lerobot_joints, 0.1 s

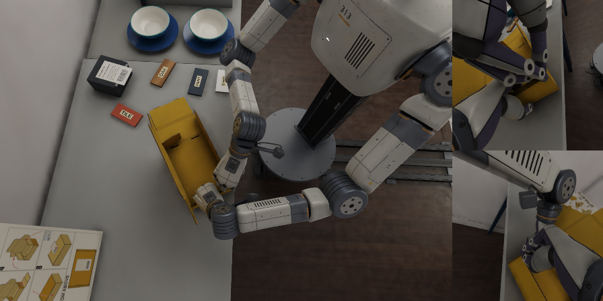R joints 39 6 -56 96 15 -74 33, 538 94 872, 9 6 -99, 87 48 11, 0, tips 16 42 121, 23 48 125, 4 45 122, -13 47 121, -27 49 109. L joints 49 15 -42 56 72 -79 -72, 606 89 796, 1 4 -100, 4 100 4, 4, tips 14 -42 122, 20 -60 123, 4 -63 123, -13 -63 121, -27 -63 109. Torso joints 709. Base. Camera 662 229 1728, -19 -26 -95, -83 55 1
{"right_j1.pos": 39.1, "right_j2.pos": 6.5, "right_j3.pos": -56.2, "right_j4.pos": 95.8, "right_j5.pos": 14.9, "right_j6.pos": -73.9, "right_j7.pos": 33.2, "right_grip.pos": 0, "right_thumb_x.pos": 16.1, "right_thumb_y.pos": 41.6, "right_thumb_z.pos": 120.9, "right_index_x.pos": 22.6, "right_index_y.pos": 47.6, "right_index_z.pos": 124.8, "right_middle_x.pos": 4.1, "right_middle_y.pos": 45.3, "right_middle_z.pos": 122.2, "right_ring_x.pos": -12.5, "right_ring_y.pos": 46.7, "right_ring_z.pos": 121.3, "right_little_x.pos": -27.4, "right_little_y.pos": 49.4, "right_little_z.pos": 109.2, "left_j1.pos": 48.8, "left_j2.pos": 14.7, "left_j3.pos": -41.5, "left_j4.pos": 56.0, "left_j5.pos": 71.5, "left_j6.pos": -79.3, "left_j7.pos": -72.3, "left_grip.pos": 5, "left_thumb_x.pos": 14.2, "left_thumb_y.pos": -42.2, "left_thumb_z.pos": 122.5, "left_index_x.pos": 20.4, "left_index_y.pos": -60.2, "left_index_z.pos": 122.8, "left_middle_x.pos": 4.1, "left_middle_y.pos": -62.8, "left_middle_z.pos": 123.0, "left_ring_x.pos": -12.8, "left_ring_y.pos": -63.4, "left_ring_z.pos": 121.1, "left_little_x.pos": -27.3, "left_little_y.pos": -63.3, "left_little_z.pos": 109.3, "t1.pos": 708.5, "forward.pos": 0.0, "left.pos": 0.0, "turn_left.pos": 0.0}

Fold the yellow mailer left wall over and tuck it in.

{"right_j1.pos": 39.6, "right_j2.pos": 7.1, "right_j3.pos": -55.1, "right_j4.pos": 97.8, "right_j5.pos": 15.1, "right_j6.pos": -76.2, "right_j7.pos": 33.5, "right_grip.pos": 0, "right_thumb_x.pos": 16.1, "right_thumb_y.pos": 38.6, "right_thumb_z.pos": 121.9, "right_index_x.pos": 20.6, "right_index_y.pos": 54.7, "right_index_z.pos": 124.8, "right_middle_x.pos": 3.1, "right_middle_y.pos": 59.3, "right_middle_z.pos": 124.2, "right_ring_x.pos": -13.5, "right_ring_y.pos": 61.7, "right_ring_z.pos": 122.3, "right_little_x.pos": -29.4, "right_little_y.pos": 62.4, "right_little_z.pos": 110.2, "left_j1.pos": 48.6, "left_j2.pos": 14.2, "left_j3.pos": -42.1, "left_j4.pos": 54.6, "left_j5.pos": 71.1, "left_j6.pos": -78.9, "left_j7.pos": -72.9, "left_grip.pos": 0, "left_thumb_x.pos": 18.3, "left_thumb_y.pos": -66.1, "left_thumb_z.pos": 110.6, "left_index_x.pos": 20.2, "left_index_y.pos": -51.5, "left_index_z.pos": 120.3, "left_middle_x.pos": 4.3, "left_middle_y.pos": -60.1, "left_middle_z.pos": 122.3, "left_ring_x.pos": -12.2, "left_ring_y.pos": -61.2, "left_ring_z.pos": 120.0, "left_little_x.pos": -27.1, "left_little_y.pos": -62.6, "left_little_z.pos": 108.4, "t1.pos": 707.4, "forward.pos": 0.0, "left.pos": 0.0, "turn_left.pos": 0.0}
